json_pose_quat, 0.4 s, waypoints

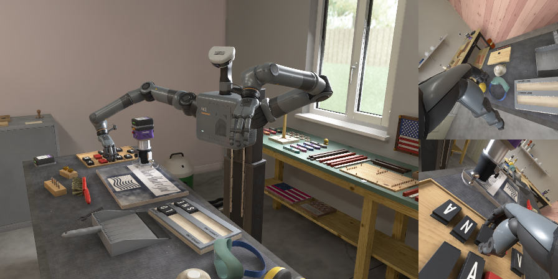R 348 -611 24, 0 2 -100, 20 98 2, 44, tips 17 15 123, 26 76 125, 6 77 125, -13 40 66. L 427 413 358, 0 0 -100, -90 -43 -1, 96, tips 17 13 122, 29 -106 123, 6 -107 125, -18 -107 121. Base. Camera 1333 1165 674, -68 -68 -27, -71 71 1
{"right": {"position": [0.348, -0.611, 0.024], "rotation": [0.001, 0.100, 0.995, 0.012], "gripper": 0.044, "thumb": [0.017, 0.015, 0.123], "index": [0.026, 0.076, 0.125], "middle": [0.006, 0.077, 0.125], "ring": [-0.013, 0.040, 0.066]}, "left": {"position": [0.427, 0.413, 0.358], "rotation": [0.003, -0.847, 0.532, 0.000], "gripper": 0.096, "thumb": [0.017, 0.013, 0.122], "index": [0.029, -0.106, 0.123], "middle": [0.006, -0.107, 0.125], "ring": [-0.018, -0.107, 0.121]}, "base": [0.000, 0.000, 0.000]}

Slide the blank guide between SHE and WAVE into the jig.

{"right": {"position": [0.348, -0.611, 0.032], "gripper": 0.028, "thumb": [0.018, 0.031, 0.121], "index": [0.025, 0.069, 0.124], "middle": [0.006, 0.069, 0.123], "ring": [-0.013, 0.040, 0.061]}}
